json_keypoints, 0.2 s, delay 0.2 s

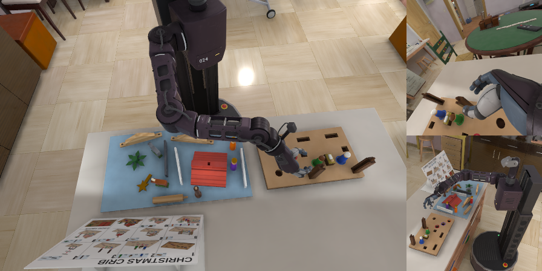R 657 57 924, 13 83 -53, 88 -35 -32, 34, tips 13 16 104, 20 62 106, 5 62 105, -8 33 55, -18 33 50. Base. Camera 773 -307 1597, -46 16 -87, 45 89 -7
{"arm": {"points": [641.2, -42.7, 987.9, 633.5, 66.7, 932.3, 680.8, 48.2, 915.2], "thumb": [12.9, 16.1, 104.2], "index": [20.0, 62.2, 105.5], "middle": [5.3, 62.4, 105.2], "ring": [-8.0, 33.5, 55.4], "little": [-17.8, 32.7, 49.7]}, "base": [0.0, 0.0, 0.000]}

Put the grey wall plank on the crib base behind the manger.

{"arm": {"points": [642.1, -41.8, 987.3, 634.4, 67.6, 931.6, 681.6, 49.1, 914.5], "thumb": [12.6, 15.7, 104.2], "index": [20.0, 62.0, 105.5], "middle": [5.2, 62.4, 105.2], "ring": [-8.0, 33.4, 55.4], "little": [-17.3, 32.2, 49.6]}, "base": [-36.6, -87.4, 0.000]}
